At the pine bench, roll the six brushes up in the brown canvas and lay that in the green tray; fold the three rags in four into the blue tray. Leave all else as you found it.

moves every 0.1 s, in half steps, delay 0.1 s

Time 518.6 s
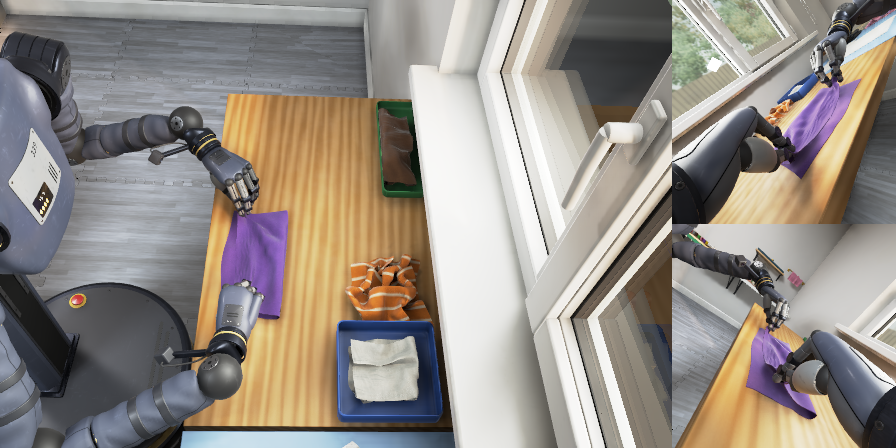C553 R464763397505583556506444582000t510553622i520542622m500557627r489543619l473549610e394755319 L460762453540583460442556559000t513453623i522449626m509446628r489457620l472451609e357766498

R498500500500500500500 L500502500
L500502500
R500500500
hold
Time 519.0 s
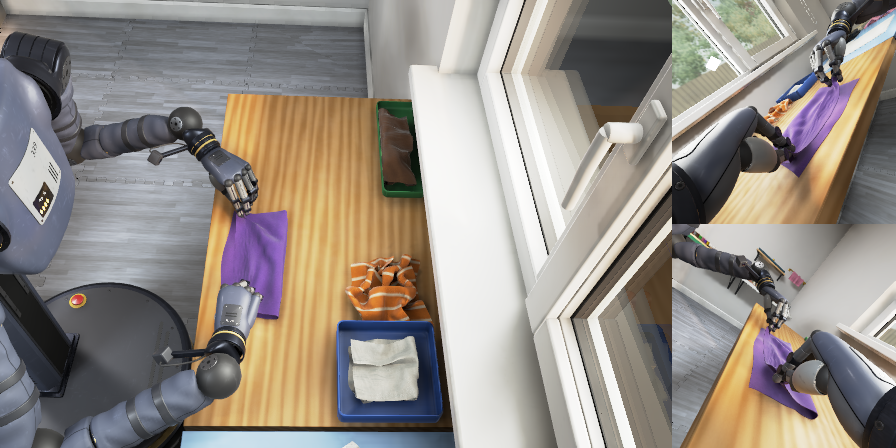C553 R463763397504583556506444583000t510553622i520542622m500557627r489543619l473549610e393755319 L460763453539583460441556559000t513453623i522449626m509446628r489457620l472451609e357765498

R496502500 L498502500
R492504499 L494504501
R486504498 L490504501
R484504498 L488504501
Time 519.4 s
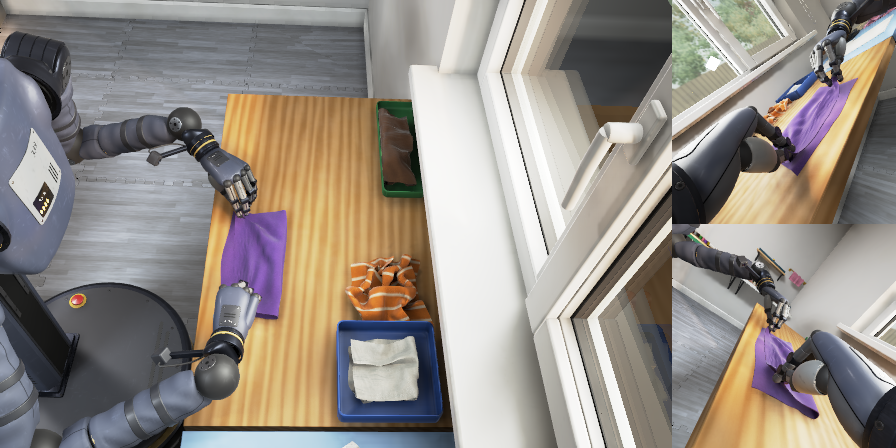C553 R462763397504583556506444583000t510553622i520542622m500557627r489543619l473549610e392755318 L459763453539583461441556559000t513453623i522449626m509446628r489457620l472451609e356765498

R486504498 L488504501
R490504499t509529483 L492504501500500498500t507466480m496515492
R494502501t508520489i499492495m505487493r499503501l499502500 L498502498t506475487i497517492m496513493r499497500l500498500
R498500502t506502498i500503500m504492496r499508502l500504500 Lt504492496i498506497m498506495r499493501l500495500
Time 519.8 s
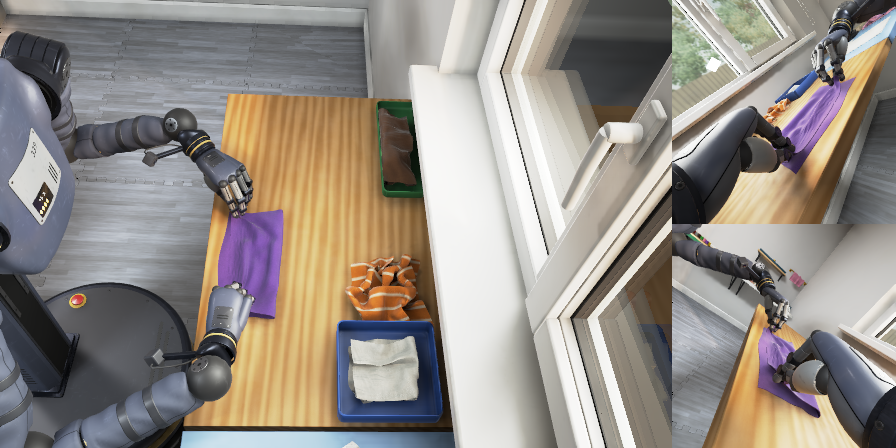C553 R459764396505583556506444583000t510553622i520542622m500557627r489543619l473549610e390755317 L457764453540583460442556559000t512453623i522449626m504447628r489457620l472451609e353765498

R500498504t505484503i501515503m504501498r500510501l499509500 L504498498t503510501i499491501m501494499r499487502l499488501
R501496506t504485504i501514504m503496498r500509501l500507500 L504496496t503507501i499497499m500499498r499492502l500495500
R501496506t506475504i501520504m503502497r500512501l500508500 L504496496t504517502i499488500m500492498r500488501l500494500
R500496504t507475505i501524506m502497497r499506501 L504496496t502509501i500496499m500497499r500495500
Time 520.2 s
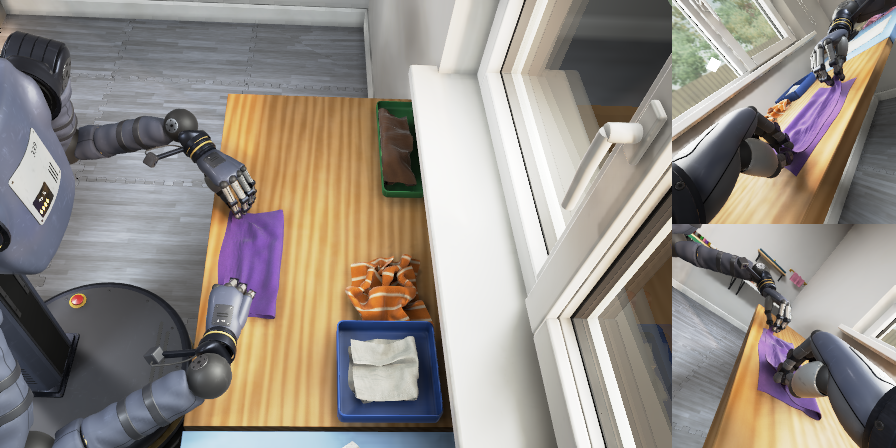C553 R459764397504583556506444583000t511552620i520541620m504560627r488554621l472557609e390755318 L458764453540583460442556559000t514460624i521445626m504445626r487446622l472443610e353765497

R500496504t508466505i501533507m501503497r500509500l500507500 L504496498t500509500i500492500m500492500r500491500l499491500
R499496506t509465507i501536509m500500498r500503500l500504500 L504496498t500503500i500497500m500496501r500496500l500493500
R499496506t511457506i500543509m500505498r500507500l500508500 L504496496t500505500i500494500m500493500r500493500l501493500
R500496504t504487501i500515501m499505500 Li500497500m500496500r500496500l501496500
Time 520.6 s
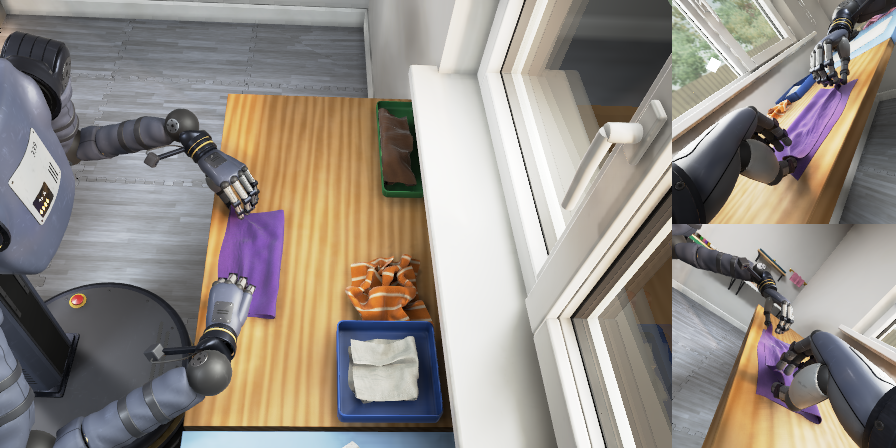C553 R459763399504583556506444583028t517523625i521570626m505562624r488563621l472564609e390755318 L459763452540583460442556559018t515469624i521437625m504437625r488437622l472435610e355765497

R500498502t498498500i500497499m499506501r500506500l500507500 L502496498t500506500i500495500m500494500r500494500l500494500
R500498500t496503500i501498499m499502501r500503500l500503500 L500496500m500497500
R499498488t497510499i500496499m500499500r500500501l500500499 L495496507t500505500i500495500m500496500r500495500l500495500
R497496476t498502500m500505501r500505500l500505500 L487496513m500497500
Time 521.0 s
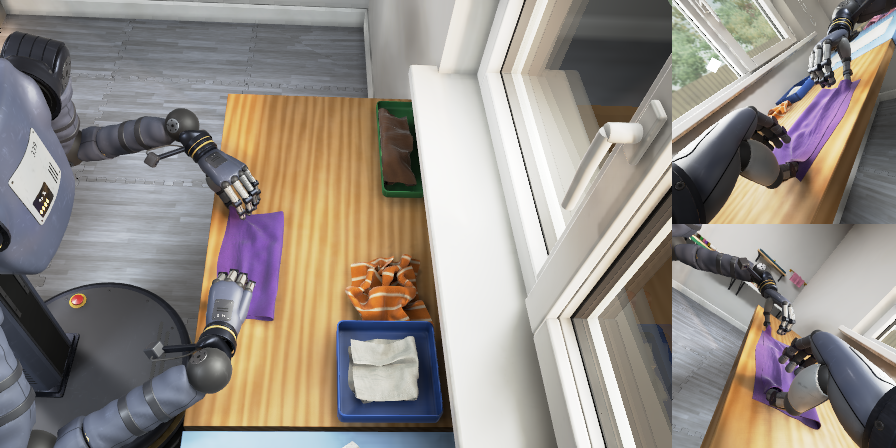C553 R459762399504583556506444583038t517519624i521576625m504568625r488569621l472571609e391755318 L459762452540583460442556559029t515475624i521431625m504431625r488430622l472428610e355766497

R497494472 L484494516t500504500i500496500m500496500r500496500l500496500
R499490472498498500500t499494500i500501500m500508500r500507500l500508500 L482490516498500498500t500504500i500497500m500496500r500497500l500497500
R500482478494498501500m500505500 L480480520493500495500i500497500r500497500l500497500
R500474484490500501500t499496500i500503501m500504500r500504500l500504500 L478472521491500491500t500503500i500497500m500497500r500498500l500498500
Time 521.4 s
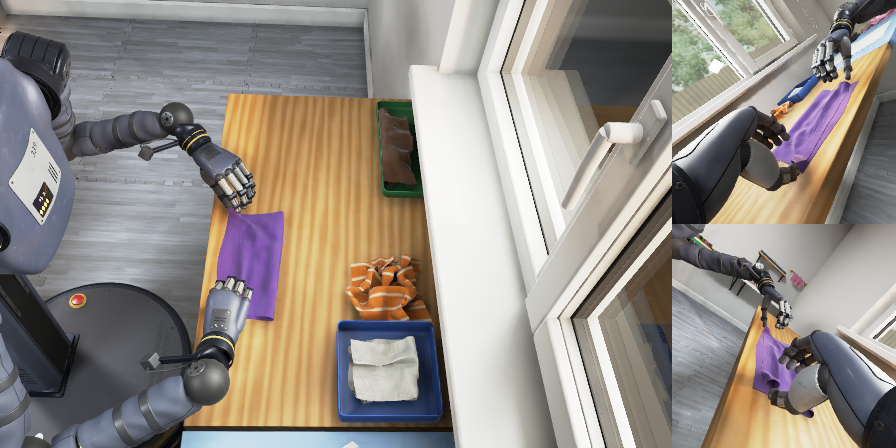C553 R459760393504583555506445583040t515519624i521575625m504574625r488575622l472577609e389754315 L455760455541582459442558558038t515480624i521427625m504426625r487426622l473424610e352764499

R499472490490500501500 L482474518491500491500i500498500
R497478494494500501500i500501500 L487480513493500493500m500499500
R500490496t500499500 L495488507
hold
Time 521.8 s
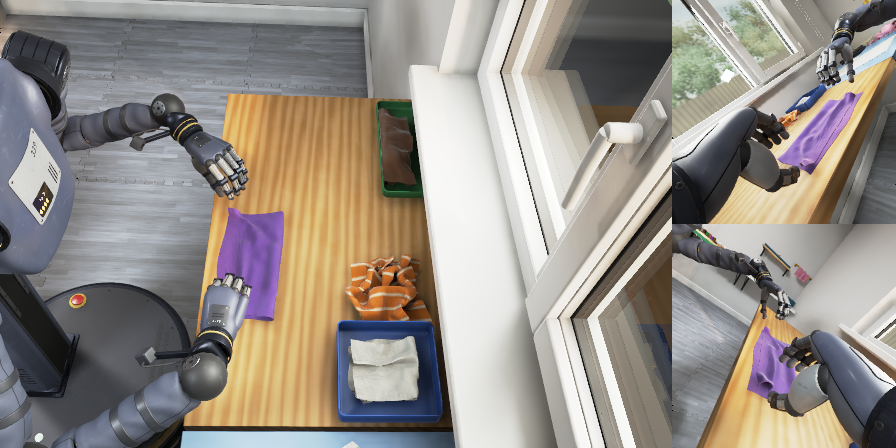C553 R458755390504587550506450586045t515517624i521577626m504577625r487578622l472580609e392750312 L452755459546577455446564554042t515482624i521424625m504424625r487424622l473423610e346762500

R500500500
hold
R500498502498500500500t500499500i500501500m500501500r500501500l500501500
R500498504 L496502498
R503500508496500500500t500497500i500503500m500504500r500503500l500503500 L490502497498500498500
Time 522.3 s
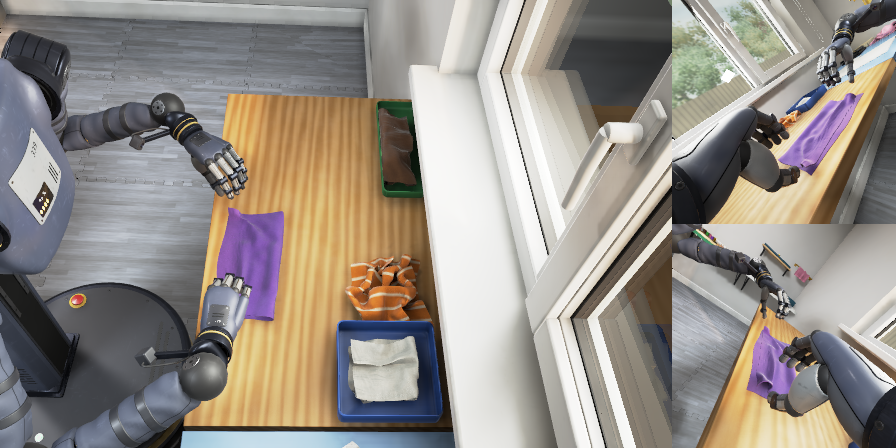C553 R458755390503587550506450587046t515516624i521577625m504577625r487578622l472580609e392750312 L452754459546577455446564554043t515482624i521424625m504424625r487424622l473423610e346762500

R504500516494500501500i500503500r500503500 L481502496
R504498522492500499500t500496500i500504500m500504500r500504500l501503500 L475502495496500498500
R507498525490498499500t500496500i500504500m500503500r500504500l501503500 L471504493496498496500
R507498527490498501500m500503500l500503500 L467504492496498496500
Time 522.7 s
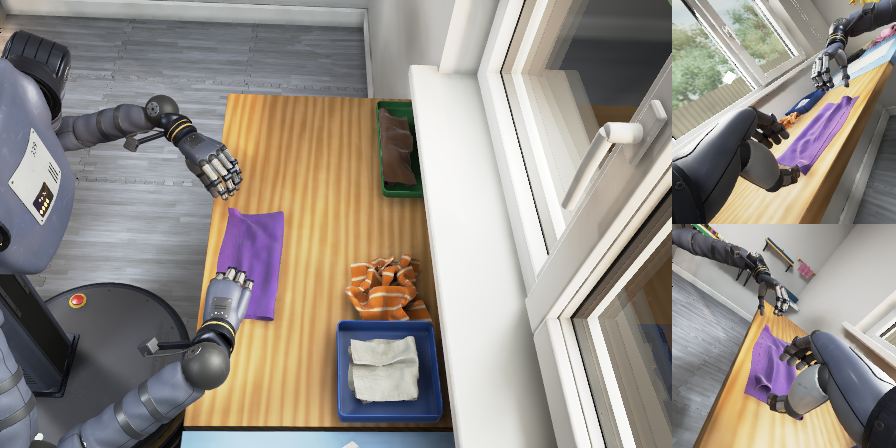C553 R459755393503589546506454589053t515513624i521580625m504581625r487581622l472584609e395750313 L448755458547575453447566553043t515482624i521424625m504424625r487424622l473423610e341761498

R507498527488500501500t500496500i500504500m500504500r500504500l500504500 L467504490496500496500
R507498527488500501500 L467504492496500496500
R507496527490498499500t500495500i500505500m500505500r500505500 L469506491496500496500
R507496527490498499500i500503500m500503500r500503500l500502499 L473508489498500496500e461476496
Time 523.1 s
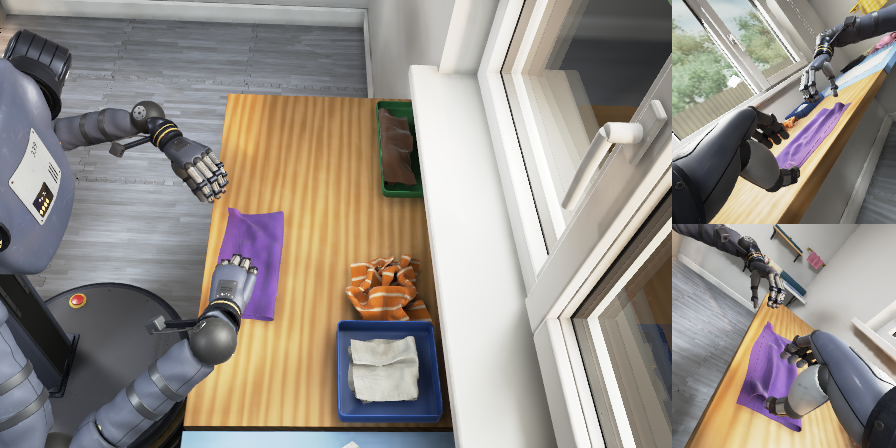C553 R461755399502593538506462592061t515509624i521585625m504585625r487586622l472589609e403749316 L441756456549572451448569550043t515482624i521424625m504424625r487424622l473423610e331757494

R507498527488500501500t500494500i500505500m500505500r500505500l500505498 L476510487498500496500e464474506
R507500529488500501500t501497500i500503500r500503500l500504499 L478512486496500496500e470478505
R505498530490498499500t501494500i500506500m500506500r500506500l499507497 L480514486496500496500e474482501
R505496528490498499500t500497500i500504500m500503500r500503500 L482514484e478484498
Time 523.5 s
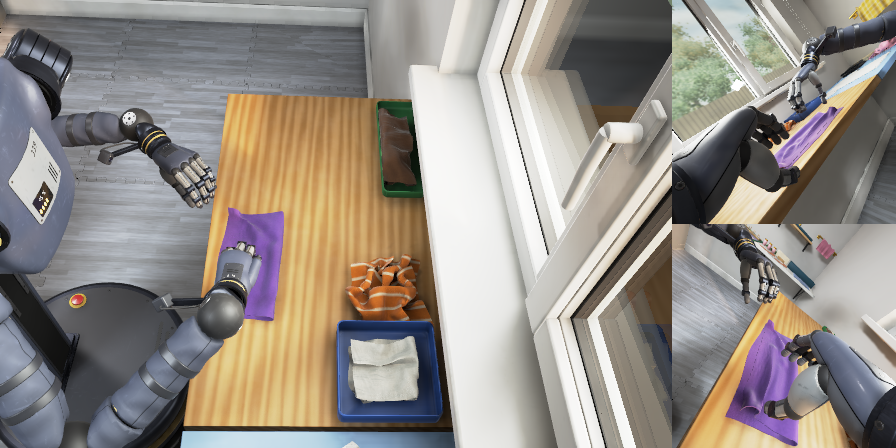C553 R462755405501596530505470595072t515503624i521590625m504590625r487591622l473590609e410748320 L436758453551569450450572548043t515482624i521424625m504424625r487424622l473423610e323752493

R507498527488500501500t500494500i500506500m500505500r500505500l500505498 L484514484498500498500e481488492
R507502529488500501500i500503500 L484516484496500496500e482490484
R507504531488498499500t500494500i500505500m500506500r500506500l500504498 L484516484496500496500e483490488
R507506531488498499500 L486514483e486488498
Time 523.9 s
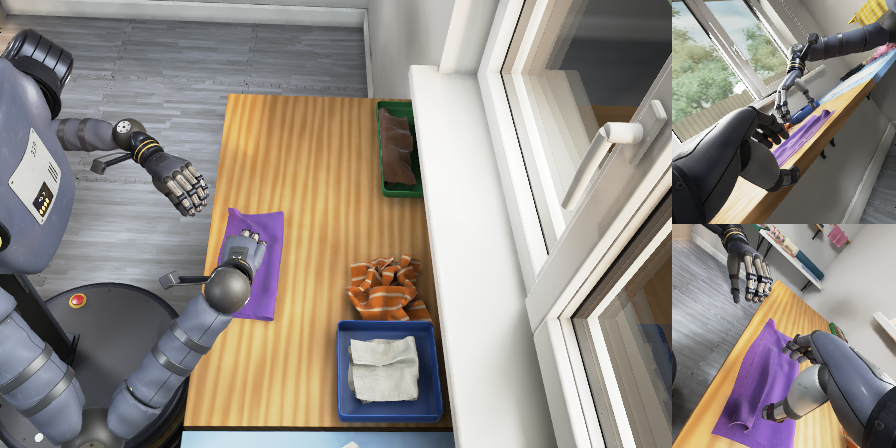C553 R464755411501598521504479598084t515497624i521596625m504596625r487596622l472597606e417746326 L432761449553567448452574547043t515482624i521424625m504424625r487424622l473423610e318749491

R506510534486500502500t500495500i500504500m500505500r500505500l500504498 L491512487498500498500e490490503
R508514535486500502500i500504500m500504500r500504500 L493512489e495494507
R508514535486498500500t500496499i500504499m501505500r500505500l499506497 L495512489e496498500
R508514533486498500500t500497499i500503499m501504500r500504500l500504498 L497510488e497500494
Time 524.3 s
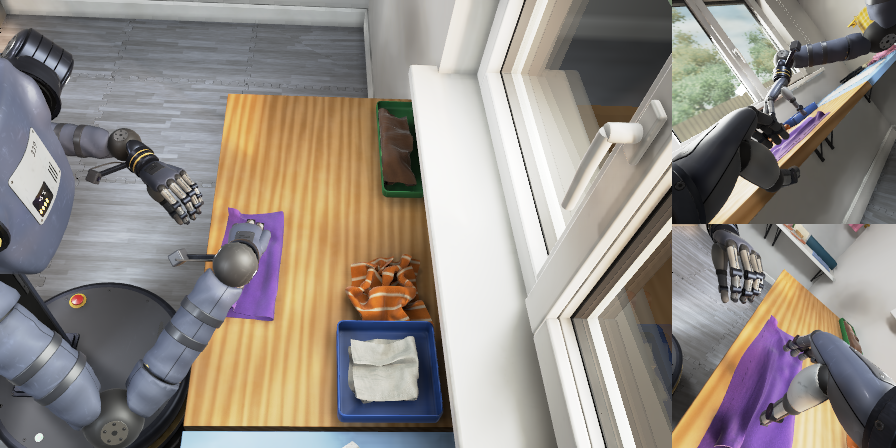C553 R465757418500599511503489599095t515491624i521602625m503602626r487602622l472600605e423745333 L430764446554565447453576545043t515482624i521424625m504424625r487424622l473423610e316747491

R505516528488498499500t500497499i500503499m500503500r500503500l500503498 L497508488500500498500e500498498
R504520520492500499500 L497508490e501498508
R503524510i500501500 L497508490e501498512
R500524504500500500500 L497508490498500500500e501498510
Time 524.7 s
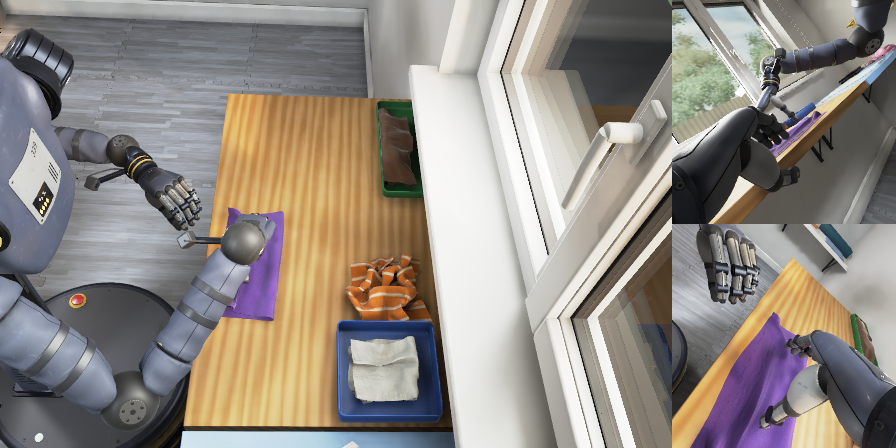C553 R467761424500600501502499600096t515488623i521606624m504606626r487607622l472603603e428744340 L429766444555565447454576545043t515482624i521424625m504424625r487424622l473423610e316747492

R498520500 L497506492e500498504
R498512498 L498504496
R500506498 L500502498
hold
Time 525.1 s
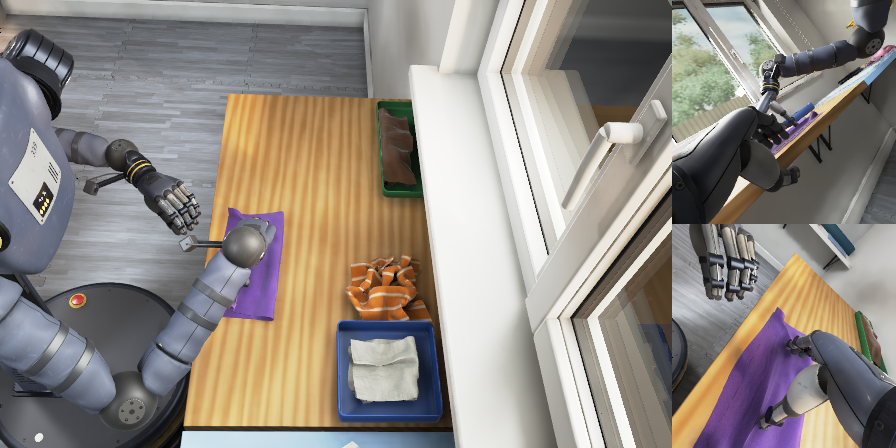C553 R467765424500600501502499600096t515488623i521606624m504606626r487607622l473602604e426745340 L428767442555564447453576545043t515482624i521424625m504424625r487424622l473423610e316747493

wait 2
R500500500
R500504500
R500506500
R500508500
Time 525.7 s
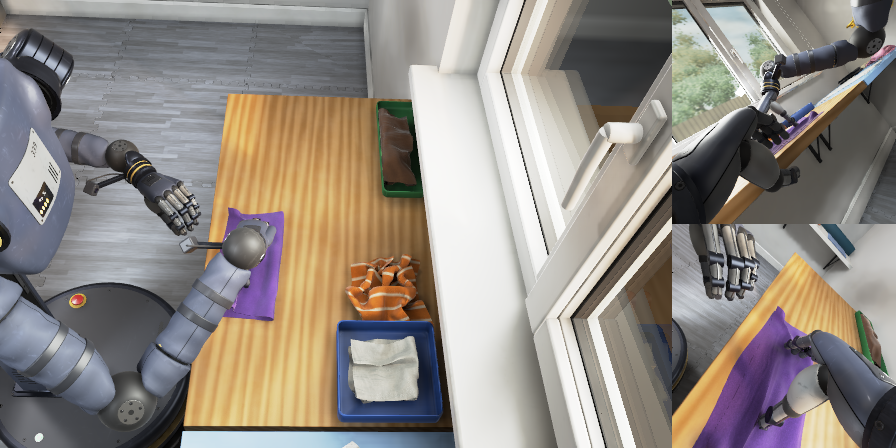C553 R467766424500600501502499600096t515488623i521606624m504606626r487607622l473602604e426745340 L428767442555564447453577545043t515482624i521424625m504424625r487424622l473423610e316747493

R500508500
R500508500
R500508500500502500500m500501500
R502506500500508500500
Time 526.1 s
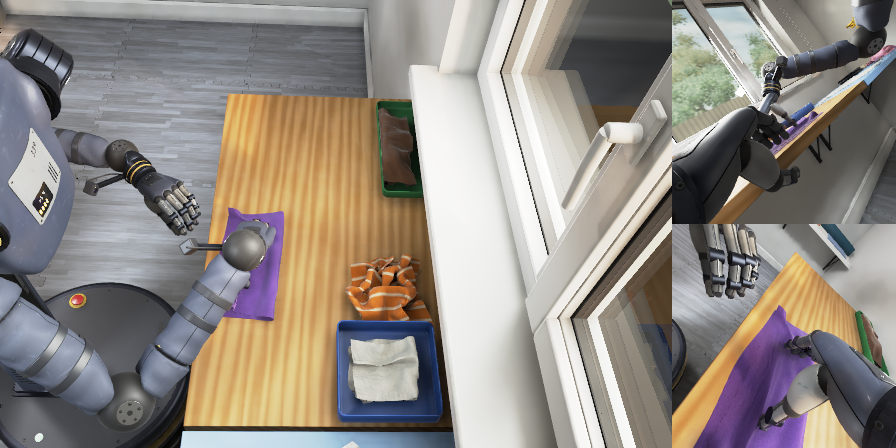C553 R467767424501600502502498600096t515487623i521606624m504606625r487607622l473602604e425746340 L428767442555564447454577545043t515482624i521424625m504424625r487424622l473423610e316747493

R504506498498516502500
R506506495498522502500t502501501
R508504495500528500500
R508506495500530500500
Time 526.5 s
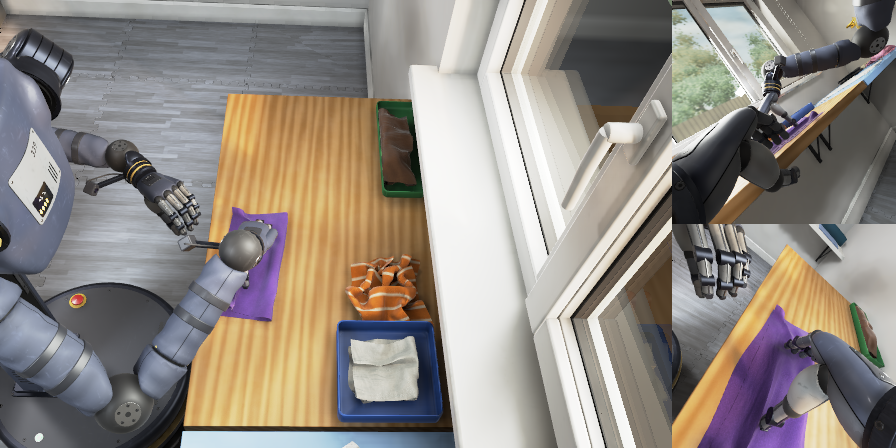C553 R468767424500600502512498599096t514488623i521606624m504607625r487607622l473602604e424747339 L428767442555564447453577545043t515482624i521424625m504424625r487424622l473423610e316747493

R508506495500530500500
R506506495498530500500
R506506495500532502500t503501501
R508506495500532502500
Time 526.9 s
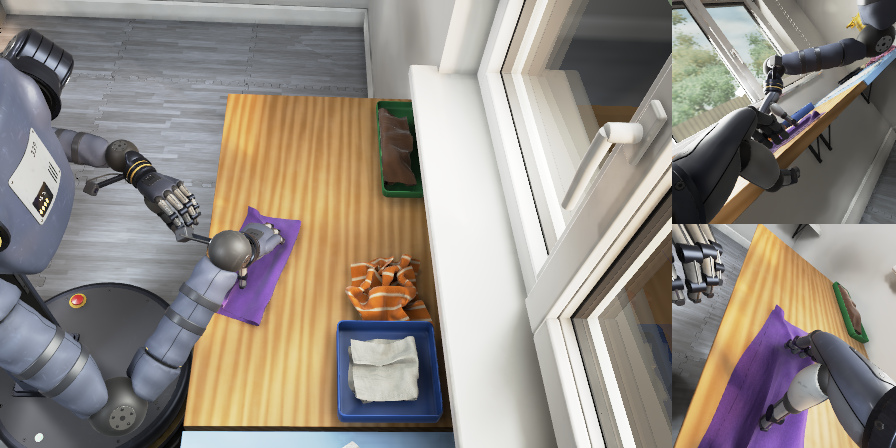C553 R469767423501600502534498594096t514488623i521606624m504607625r487607622l473602604e422749339 L428767442555564447454577545043t515482624i521424625m504424625r487424622l473423610e316747493

R508504495500530500500m500499500
R506504497500530500500
R508506497500530500500
R508504497500530500500m499499500
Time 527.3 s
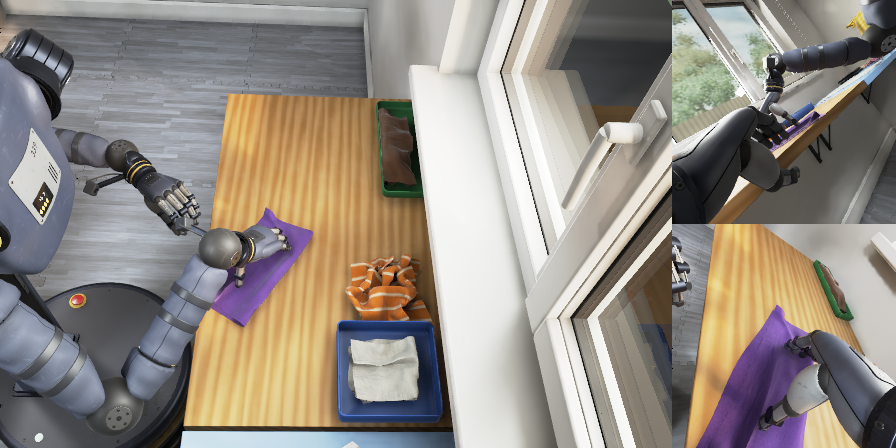C553 R471767423501600502554498584096t515487623i521606624m504607625r487607622l473602603e419751340 L428767442555564447453577545043t515482624i521424625m504424625r487424622l473423610e316747493

R506504497500528500500
R504504498500520500500t502502501
R502504498500512500500
hold
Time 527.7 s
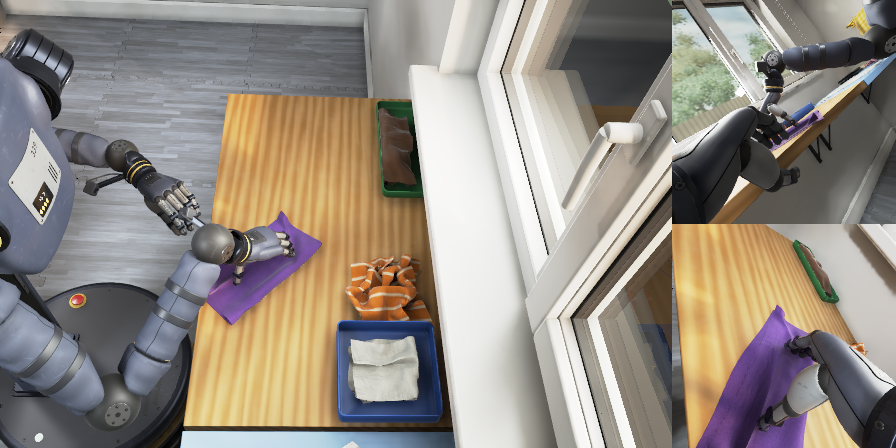C553 R472767422502600501569498572096t515487623i521606624m504606625r487607622l473602603e418753342 L428767442555564447453577545043t515482624i521424625m504424625r487424622l473423610e316747493

Rt502502501
R500504500
Rm500500501
R500504500500504500500t502503501
R500504500500510500500
R502506498500516502500
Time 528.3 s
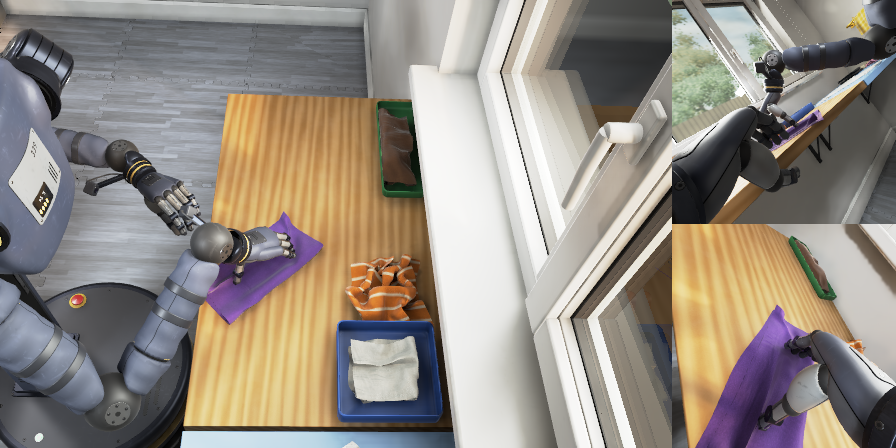C553 R472767422502600501571498570096t516488623i521606624m504606626r487607622l473602603e418753342 L428767442555564447454577545043t515482624i521424625m504424625r487424622l473423610e316747493

R502506498500524502500
R502504498500528500500
R502504496500530500500t501501500m499499500
R504506498500530502500
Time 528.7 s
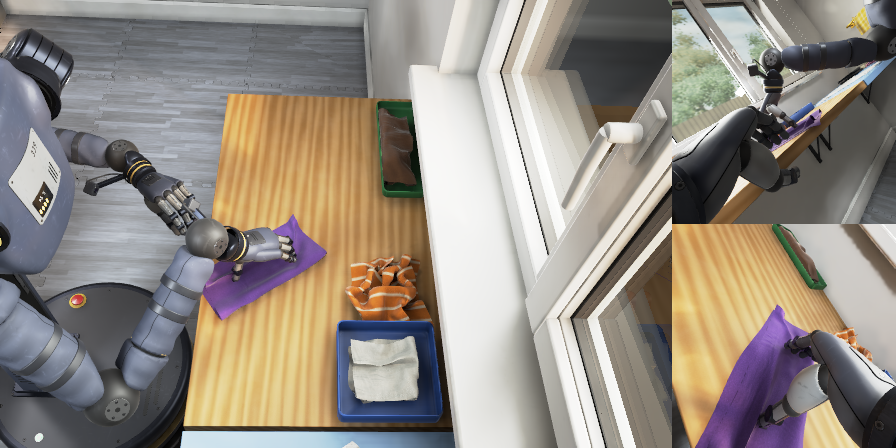C553 R473767422502600501581498558096t516489623i521606624m504607626r487607622l473602603e416755345 L428767442555564447454577545043t515482624i521424625m504424625r487424622l473423610e316747493

R504506498498532502500
R500504496498532500500t500501500
R498504496500530500500m500499500
R498506498500530502500
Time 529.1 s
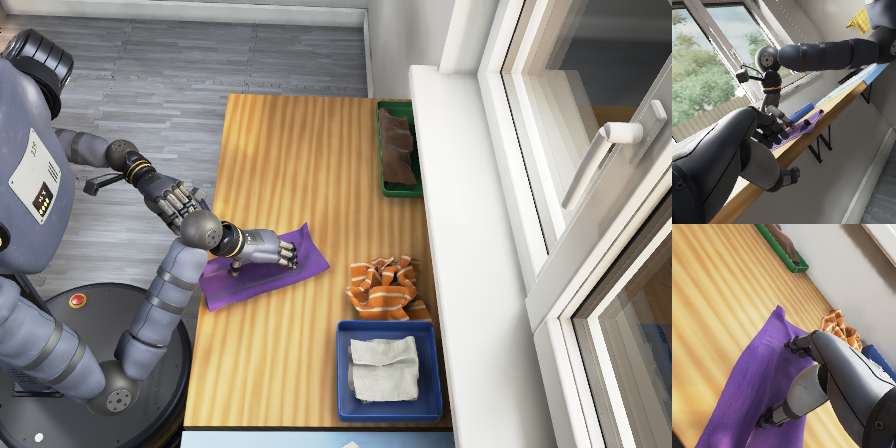C553 R473767421502600501592498538096t516489623i521606624m504607625r487607622l473603603e415757350 L428767442555564447453577545043t515482624i521424625m504424625r487424622l473423610e316747493

R496506498498532502500
R494506497498532500500
R494506497500530500500
R496506498500526502500t502501500m499498500
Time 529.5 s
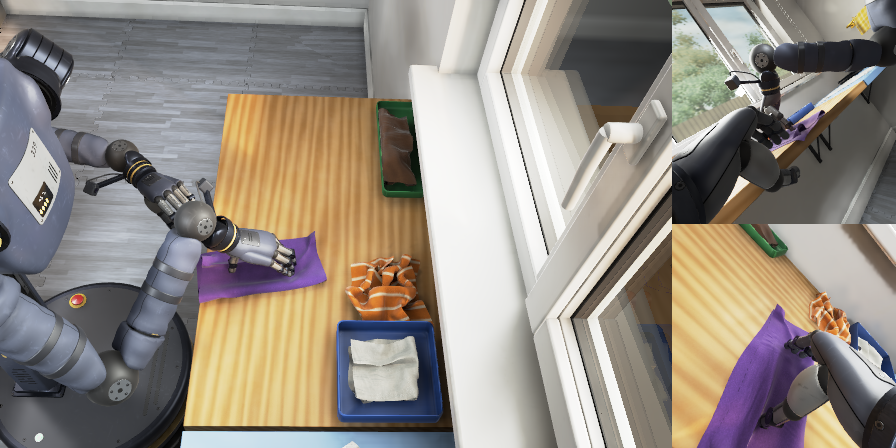C553 R473767421502600500599498516096t515489623i521606624m504607625r487607622l472603603e413758355 L428767442555564447453577545043t515482624i521424625m504424625r487424622l473423610e316747493

R498506498498520502500t502502500
R498506498498512500500t502503500
Rm499498501
hold
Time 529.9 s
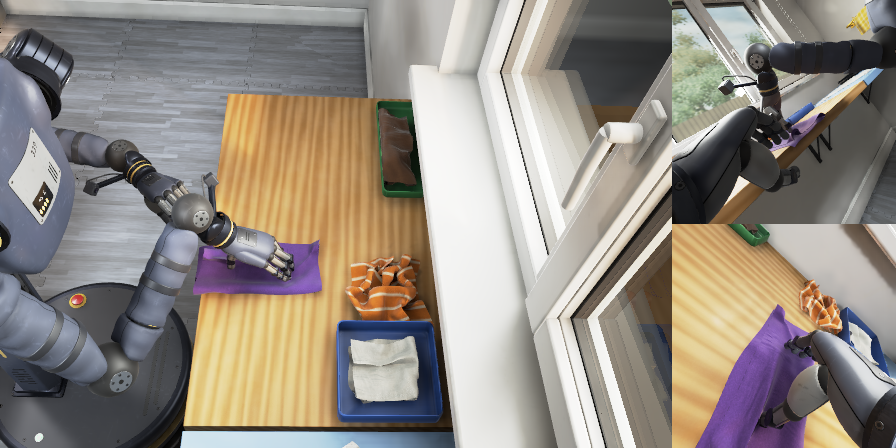C553 R472767420502600500600498502096t516491623i521606624m504607625r487607622l472603603e412759359 L428767442555564447453577545043t515482624i521424625m504424625r487424622l473423610e316747493

Rt501502501m500497501
hold
hold
Rt501501500
Rm500498501
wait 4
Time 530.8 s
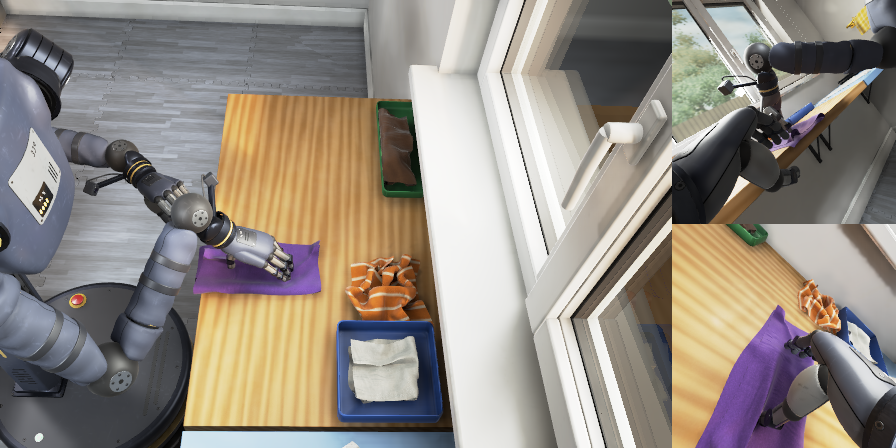C553 R472767420502600500600498502096t516491622i521606624m504606625r487607622l472603603e412759359 L428767442555564447454577545043t515482624i521424625m504424625r487424622l473423610e316747493

hold
hold
Rt500501500
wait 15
Rt499501500
Rm500497500
hold
hold
hold
Rt500501501
Rm500498501
hold
Rt500501500
hold
hold
hold
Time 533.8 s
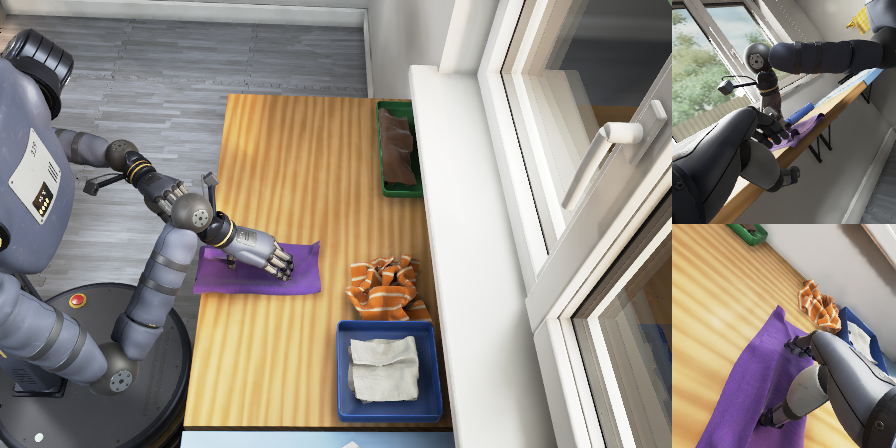C553 R472767420502600500600498502096t515491623i521606624m504606625r487607622l472603603e412759359 L428767442555564447454577545043t515482624i521424625m504424625r487424622l473423610e316747493

Rt500502500m500499500
Rt500502501
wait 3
Rt500501500
hold
R500504498t500501500i500499501m501497501r500499500l499500500
R498498498
R498490498t500505501i500496501m500493501r500496500l500498501
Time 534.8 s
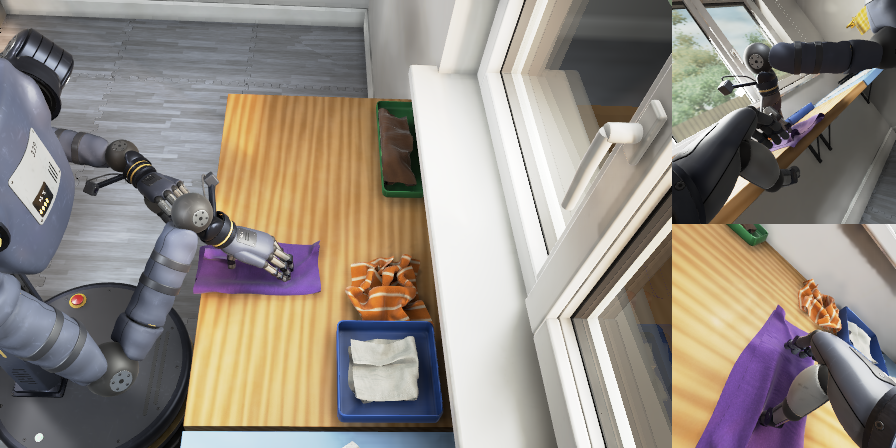C553 R472767420502600500600498502096t516492623i521605624m504606625r487606622l472603603e412759359 L428767442555564447454577545043t515482624i521424625m504424625r487424622l473423610e316747493

R496480498500500496500t499503502m500493500
R494472499501498492500i500495501r500496500l500498501
R488470497501496488500m500499499r500496500
R485474496500492486500r500495500l500497501
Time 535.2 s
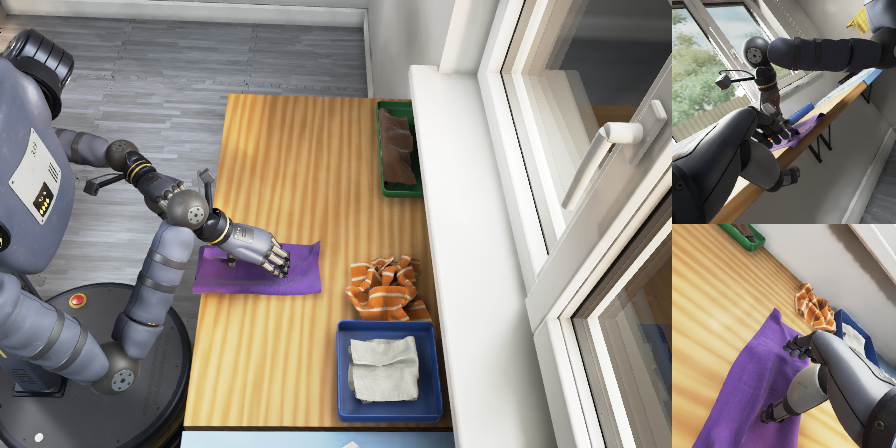C553 R471763420505600500600495502090t515494625i521601625m504599626r487602622l473599605e413759359 L428767442555564447453577544043t515482624i521424625m504424625r487424622l473423610e316747493

R483478496500490484500t500508501i500497501m500498500l500499500
R483482494502488482500t500499499i500498500r500499500l500499501
R483488490502484480500t500500499i500497500m500496500r500497500
R482492486504480477500t500499499i500498499m500495500r500496500l499500500
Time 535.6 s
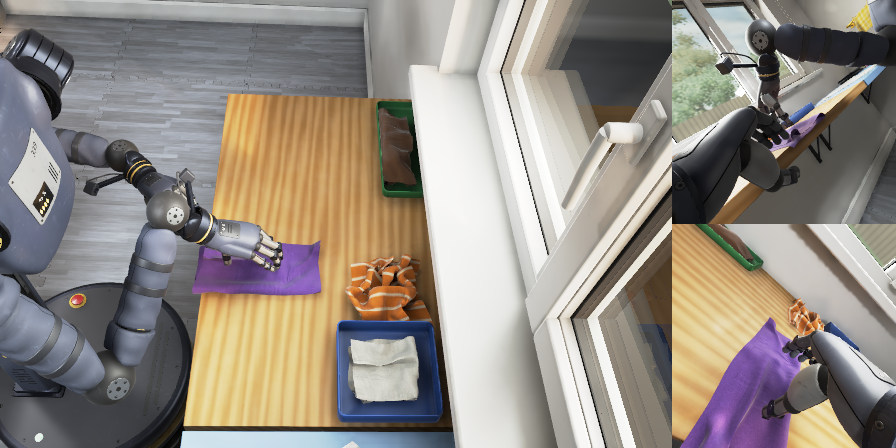C553 R468758419517598502598483509083t515499626i521597626m504597625r487598622l473594607e411760354 L428767442555564447453577545043t515482624i521424625m504424625r487424622l473423610e316747493

R482496486506476477500t500503500i500497500
R482496484506476477500t500504500i500497500m499495500r500496500l500497501
R482496484506476477500t500504500i500496500r500496500l500497501e467490421
R484498484508476477500t500503500m500495500r500496500l500496502e465484417
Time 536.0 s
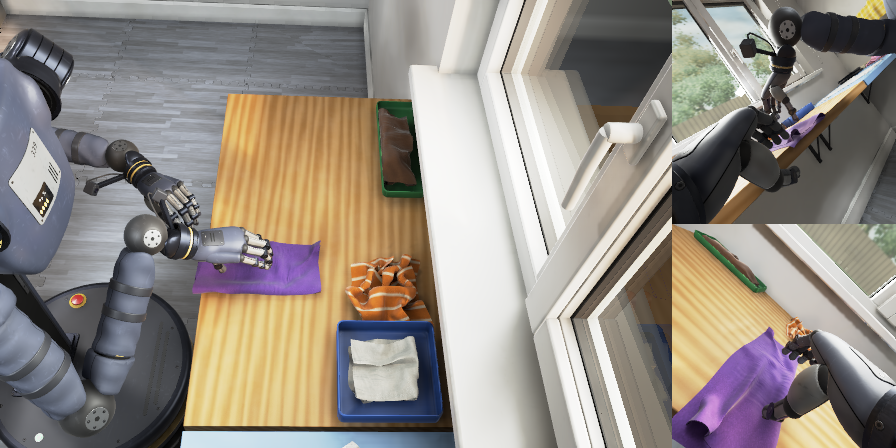C553 R465756416533594509591466524078t515500625i521594626m504592625r487593622l472594607e404760340 L428767442555564447453577545043t515482624i521424625m504424625r487424622l473423610e316747493

R484498482510478479500t500503500i500496500r500496500e461480420
R482498482510478479500t500503500i500496500m500495500r500496500l500495501
R478500482510476481500t500503500i500496500r500496500
R474504479510476483500t500508500i500496500m500495500r500495500l500496500
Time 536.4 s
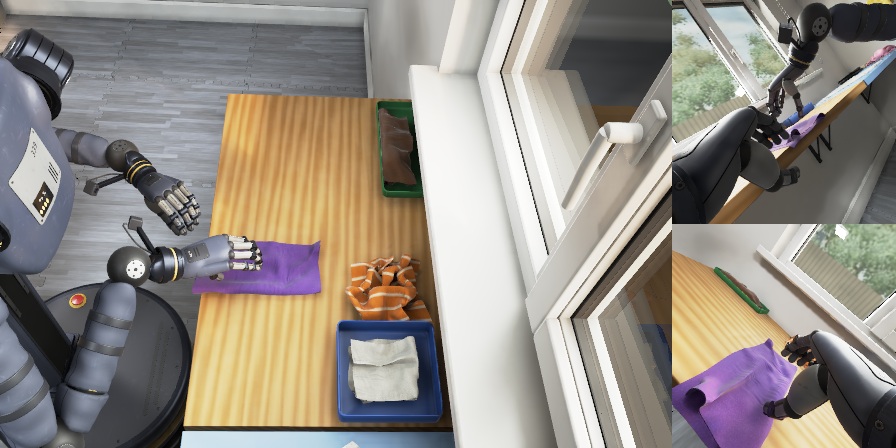C553 R462755413546586521578449537069t515503625i521589626m504587625r487588622l472589609e396756322 L428767442555564447453577545043t515482624i521424625m504424625r487424622l473423610e316747493

R469506477512478483500t500503500i500496500r500495500l500498500 L502498498
R465508476512478485500t500508500i500496500m500495500r500495500l500496500 L507494489
R465508476511476487500t500503500i500496500r500496500 L514490478
R465510476511476487500i500495500m500496500r500495500l500496500 L519488470500498500500
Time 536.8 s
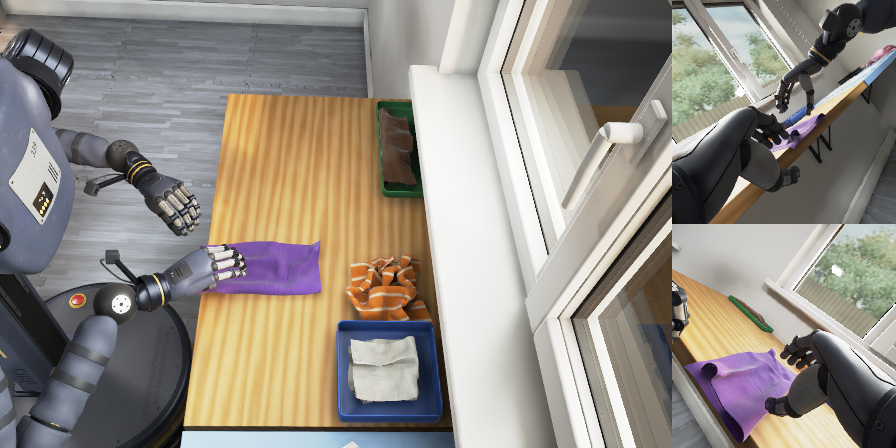C553 R455756408552577537563437545059t515509625i521584626m504582625r487582622l472584609e384748306 L429767441555564447453576545043t515482624i521424625m504424625r487424622l473423610e317747493

R465512478513478487500t500503500i500495500m500497500l500497500 L520488464
R464514480511482491500t500504500i500495500m500497500r500497500l500497500 L522484461502498500500
R464518484505488493500 L524484463502496500500e527524491
R464524488502494498500t500504500i500498500m500498500r500499500 L524484465e530524495
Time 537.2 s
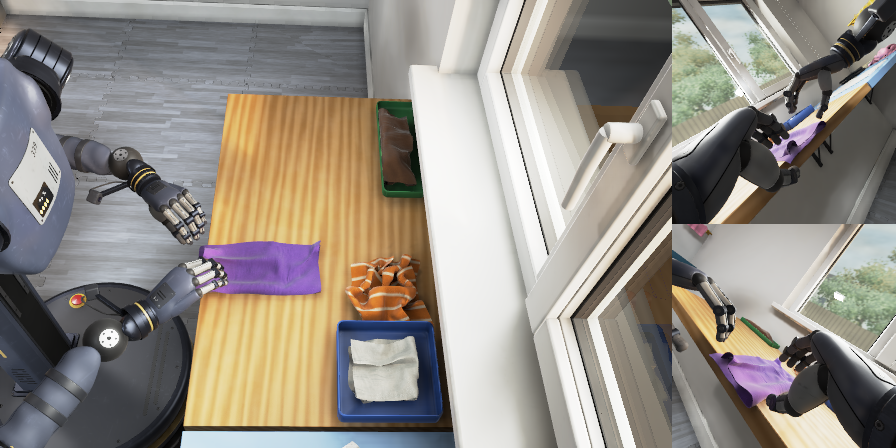C553 R447758404551569551549428548049t515514625i521578626m504577625r487577622l472580609e370741299 L434764433555565448453576545043t515482624i521424625m504424625r487424622l473423610e321752491

R467528492t500505499i500497499l500499500 L523486467500498502500e531524489
R471524493t500502500i500499500 L523490471e531522487
R479516494t500501500 L524494477e532518495
R490510497498500500500 L520498484e528516501
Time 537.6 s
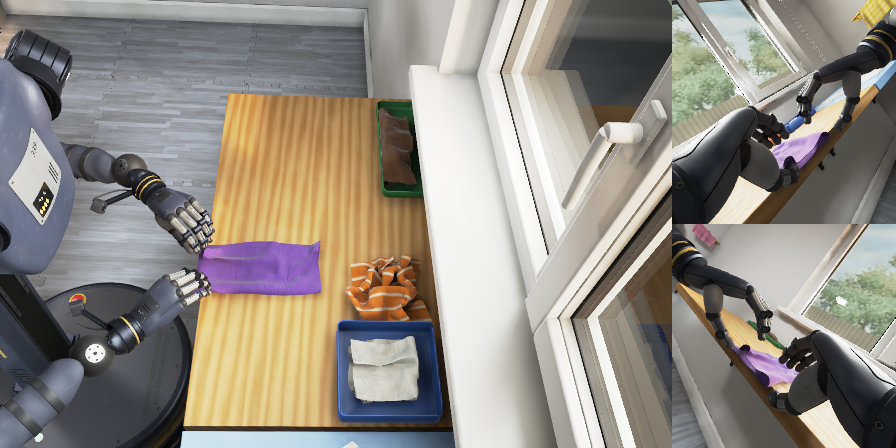C553 R440763402550568553547427549041t515519624i521575625m504575625r487577622l472578609e357742300 L439761426556566449451576544043t515482624i521424625m504424625r487424622l473423610e328757489

L515500490e521512504
L510500495e513506505
Le506502503
R498500500 L500500500
